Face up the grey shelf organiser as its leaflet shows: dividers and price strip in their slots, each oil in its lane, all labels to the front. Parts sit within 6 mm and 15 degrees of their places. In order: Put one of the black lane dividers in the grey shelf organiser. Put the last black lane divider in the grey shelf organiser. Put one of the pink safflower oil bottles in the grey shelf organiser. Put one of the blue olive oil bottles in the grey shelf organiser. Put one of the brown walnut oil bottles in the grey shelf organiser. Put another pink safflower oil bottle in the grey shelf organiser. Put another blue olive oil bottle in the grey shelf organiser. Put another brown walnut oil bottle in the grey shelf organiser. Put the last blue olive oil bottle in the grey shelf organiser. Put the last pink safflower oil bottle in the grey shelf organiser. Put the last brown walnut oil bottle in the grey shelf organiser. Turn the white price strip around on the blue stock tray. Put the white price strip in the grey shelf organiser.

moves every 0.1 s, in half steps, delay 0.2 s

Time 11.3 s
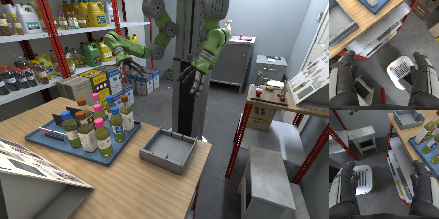C531 R454580480550570449432496427126t518426647i518574647m482574647r482426647e484561549 L528580441450586487467495594126t518574647i518426647m482426647r482574647e564570511

hold
R502494500 L502494500
R500480500e500482500 L500480500e500482500
R500464502e500466500 L500464500e500466500
R500450502e500452500 L502450502e500454498
R502446502e500448500 L502446502e498452498
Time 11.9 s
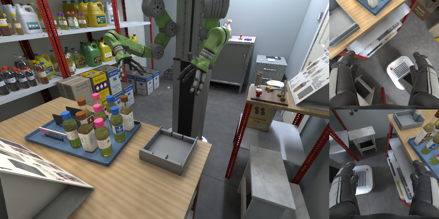C531 R454576479551570449432496427126t518426647i518574647m482574647r482426647e484558549 L527576440450586487467495594126t518574647i518426647m482426647r482574647e564566511

R502448500e500450500 L502448500e500452498
R502454500e500454500 L500454500e500454500
R500458500e500458500 L500458500e500456502
R500468502e502464500 L500468502e501462506
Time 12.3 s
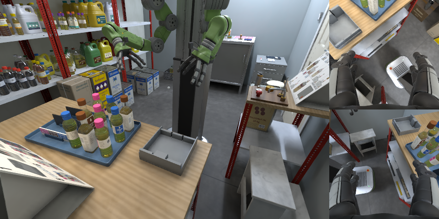C531 R454565479551570449432496427126t518426647i518574647m482574647r482426647e484547549 L528565440450586487467495594126t518574647i518426647m482426647r482574647e564556511

Re502480500 Le499478506
hold
hold
hold
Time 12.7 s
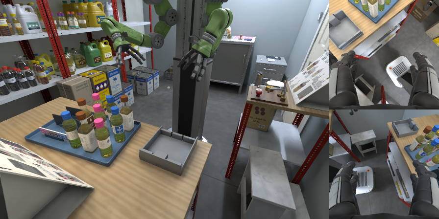C531 R454561480551570449432496427126t518426647i518574647m482574647r482426647e484542549 L527561441450586488467495594126t518574647i518426647m482426647r482574647e564551512

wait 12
B502500502
B510498510
B521497523
B533496536
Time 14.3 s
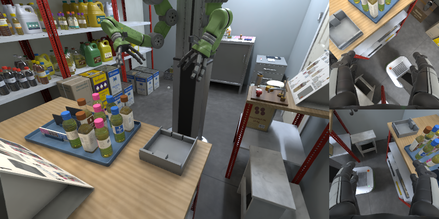C531 R454561479551570450432496427126t518426647i518574647m482574647r482426647e483542548 L528561440450586487467495594126t518574647i518426647m482426647r482574647e564551511

B543495546
B551494553
B555493559
B557493561
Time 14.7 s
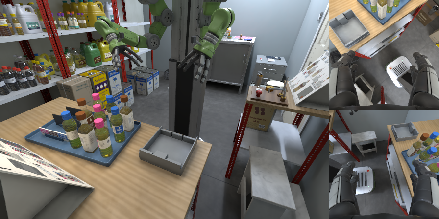C531 R451561460556570455441496420126t518426647i518574647m482574647r482426647e470543529 L528561430452586482457495590126t518574647i518426647m482426647r482574647e556551502

B556494560
B552495556
B546495550
B537495540
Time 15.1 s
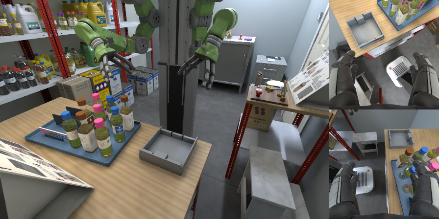C531 R449561428563570466456497411126t518426647i518574647m482574647r482426647e457542500 L531561411456586474442495581126t518574647i518426647m482426647r482574647e546551488

B527496529
B514498516
hold
hold
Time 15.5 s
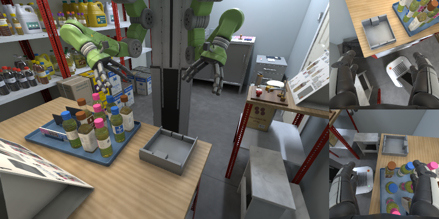C531 R452561408566570473465497406126t518426647i518574647m482574647r482426647e453542485 L535562400459586469433494574126t518574647i518426647m482426647r482574647e541551481

hold
hold
hold
hold
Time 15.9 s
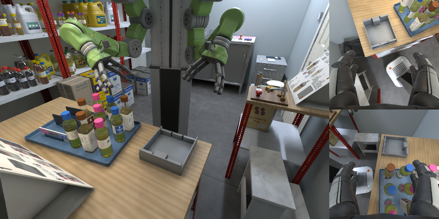C531 R453560410566570473466496406126t518426647i518574647m482574647r482426647e453542485 L536561402459585469433495574126t518574647i518426647m482426647r482574647e542551481

hold
hold
hold
hold
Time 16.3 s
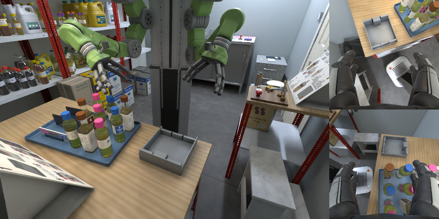C531 R452561408566570473466497406126t518426647i518574647m482574647r482426647e453542484 L535561401459586469433495574126t518574647i518426647m482426647r482574647e542551481

R489504493t500503500i500498500m500498500r500503500 L509502491
R474512479500498500500t500508500i500492500m500492500r500508500e484494478 L519508474498498498500
R452522460498494500500t500512500i500488500m500488500r500512500 L535514454499494492500
R435524449496492500500t500510500i500489500m500489500r500511500 L551518441497492488500
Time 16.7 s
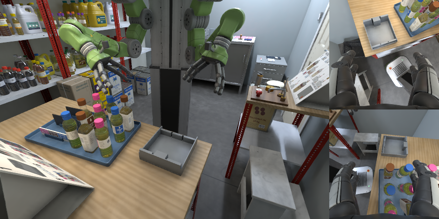C531 R451562408566570473466496406126t518428647i518572647m482572647r482428647e451542482 L537562400459586469433495574126t518574647i518426647m482426647r482574647e542552479

R417516447t500508500i500490500m500490500r500511500 L561520438496492483500
R404504455498500502500t500506500i500489500m500489500r500511500 L569522439496494481500
R400490475499502506500t500505500i500489500m500489500r500511500 L575520444496494479500
R402480491503502512500t500506500i500489500m500489500r500511500 L578520448496492477500
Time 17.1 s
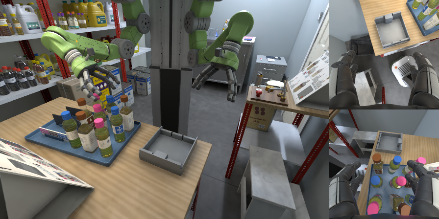C531 R437566397568569475470495405101t518441647i518558647m482558647r482443647e440539469 L547566388468588465430502571126t518574647i518426647m482426647r482574647e546554468

R421486503508502523500t500507500i500489500m500489500r500511500 L580518453496492477500
R441496507512502534500t500508500i500489500m500489500r500511500 L584516453497492475500
R455506509514504538500t500508500i500489500m500489500r500511500 L585514455497494473500
R463512510514504540500t500508500i500488500m500488500r500512500 L587514457497494473500
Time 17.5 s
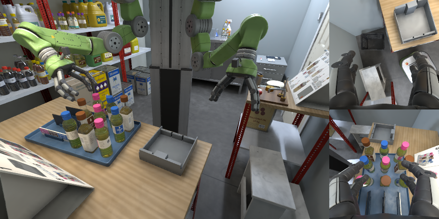C531 R416564395558578478470496405076t518451647i518543647m482543647r482458647e433529463 L566571375486592463428516567126t518574647i518426647m482426647r482574647e550555458

R469516511514504540500t500509500i500488500m500488500r500512500 L587512461497494473500
R472516513514504538500t500509500i500487500m500487500r500513500 L586508465499494472500
R474516515514504538500t500511500i500489500m500489500r500507500 L584506469499494472500
R476518515516502538500t500512499i500494499m500494499r500506499 L577502474499494476500
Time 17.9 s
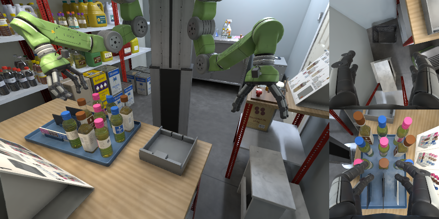C531 R409567397537592484468497405054t518460647i518531647m482531647r482470647e435532463 L583573367502592462429528565126t518574647i518426647m482426647r482574647e554555450

R476518515516502538500t500513499i500496499m500496499r500504499 L560500483500494482500
R478516518514502536500t500502500i500495499m500495499r500506499 L539500490500496486500
R480518520514502536500t500507497i500484495m500484495r500516495 L519500496
R481518522514500538500t500503500i500500501m500500501r500501500
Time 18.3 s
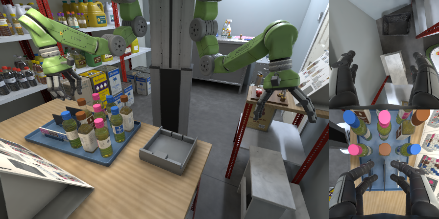C531 R403571400511599494467498406031t518475646i518522646m482522646r482478646e438537463 L597574362517591462432538562126t518574647i518426647m482426647r482574647e556555445

R481518522514500538500t500506499i500495499m500495499r500505499
R481518524514502536500t500512497i500488495m500488495r500512495
R481520526516502536500t500501501i500505501m500505501r500495502
R481522530516502536500r500491503
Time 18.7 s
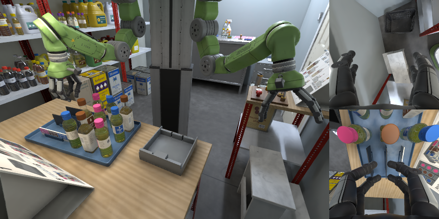C531 R398575404484599504467499406019t518479645i518515645m482515645r482485645e442545464 L599574362519591462432540562126t518574647i518426647m482426647r482574647e556555445

R478522534514502538500
R473524539514500536500
R466532555511500527500
R460542570506500517500
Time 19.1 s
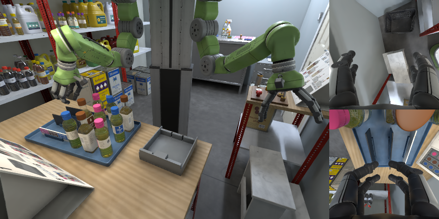C531 R393580411460590515466500406024t518480646i518520646m482520646r482480647e446554468 L599574361519591462432540562126t518574647i518426647m482426647r482574647e556555445

R458550570501500508500 L500498504
R463552558
R476546536
R490536517
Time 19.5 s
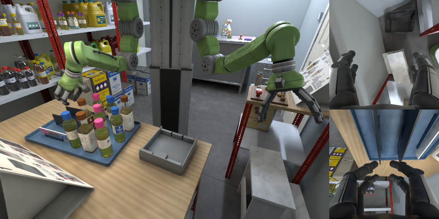C531 R385588424450585518466500406025t518479647i518521647m482521647r482479647e450558479 L599574362519591462432540562126t518574647i518426647m482426647r482574647e556555445

R497520506
hold
hold
hold
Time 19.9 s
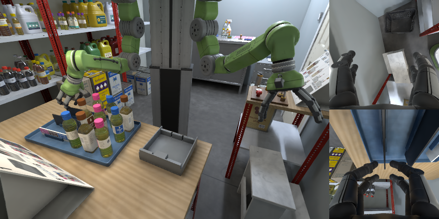C531 R383595427450585518466500406025t518479647i518521647m482521647r482479647e451559481 L599574362519591462432540562126t518574647i518426647m482426647r482574647e556555445

hold
hold
L500498502
hold
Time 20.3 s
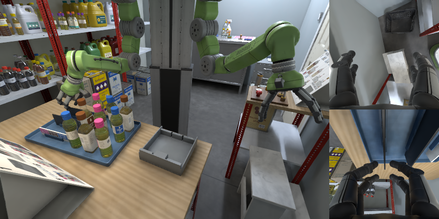C531 R383595427450585518466500406025t518479647i518521647m482521647r482479647e451559481 L599574362519591462432540562126t518574647i518426647m482426647r482574647e556555445

R500498504 L500498504
R500498504 L500498504
hold
R500500502
R500506502t500505500i500495500m500495500r500505500
R500516500
R500526500t500505500i500495500m500495500r500505500
